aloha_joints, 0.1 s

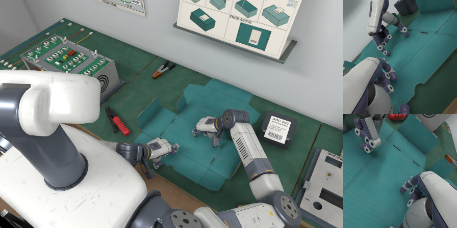R joints 49 28 -60 85 80 -66 -47, 529 -46 17, 1 0 -100, 4 100 0, 51, tips 14 2 124, 14 91 126, 6 44 69, -10 41 62, -21 40 56. L joints 16 34 -66 130 -11 -73 56, 381 37 4, 21 -8 -98, -92 33 -22, 31, tips 17 -15 107, 16 -78 107, 6 -43 75, -10 -40 66, -22 -39 60. Torso joints 697. Base. Camera -25 -306 913, 51 39 -77, 55 -83 -5
[0.282, 0.600, -1.155, 2.264, -0.196, -1.272, 0.985, 0.32, 0.017, -0.015, 0.107, 0.016, -0.078, 0.107, 0.006, -0.043, 0.075, -0.010, -0.040, 0.066, -0.022, -0.039, 0.060, 0.854, 0.497, -1.050, 1.489, 1.398, -1.148, -0.817, 0.53, 0.014, 0.002, 0.124, 0.014, 0.091, 0.126, 0.006, 0.044, 0.069, -0.010, 0.041, 0.062, -0.021, 0.040, 0.056, 0.697, 0.000, 0.000, 0.000]

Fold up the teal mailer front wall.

[0.229, 0.622, -1.164, 2.249, -0.358, -1.167, 1.044, 0.31, 0.016, -0.017, 0.107, 0.016, -0.078, 0.108, 0.006, -0.043, 0.074, -0.010, -0.040, 0.066, -0.021, -0.039, 0.060, 0.844, 0.491, -1.055, 1.461, 1.402, -1.143, -0.841, 0.37, 0.015, 0.007, 0.124, 0.015, 0.086, 0.126, 0.007, 0.044, 0.070, -0.010, 0.041, 0.062, -0.021, 0.040, 0.056, 0.696, 0.000, 0.000, 0.000]
